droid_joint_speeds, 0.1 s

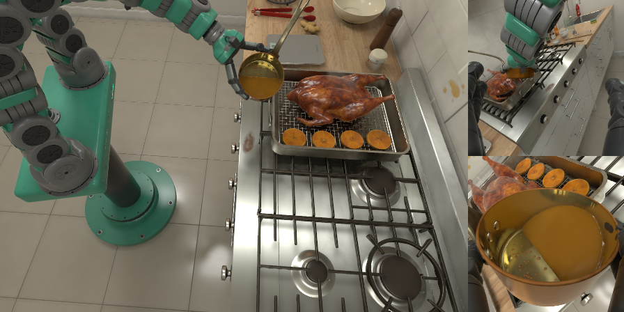R joints -37 4 8 27 98 -20 46, 664 -120 199, 70 -43 -57, -69 -61 -39, 122, tips 0 -71 147, 12 70 147, -12 67 147. L joints 51 -3 9 36 56 31 -66, 384 133 316, 40 -91 -9, -85 -33 -41, 126, tips 0 75 145, 12 -74 147, -12 -74 147. Camera 502 -686 771, 9 48 -87, 99 -14 2

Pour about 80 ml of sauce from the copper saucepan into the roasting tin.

[0.11, 0.03, 0.03, -0.03, -0.07, 0.04, -0.03, 0.15, 0.000, 0.000, 0.000, 0.000, 0.000, 0.000, 0.000, 0.000, 0.000, 0.00, 0.00, 0.00, 0.00, 0.00, 0.00, 0.00, 0.00, 0.000, 0.000, 0.000, 0.000, 0.000, 0.000, 0.000, 0.000, 0.000]
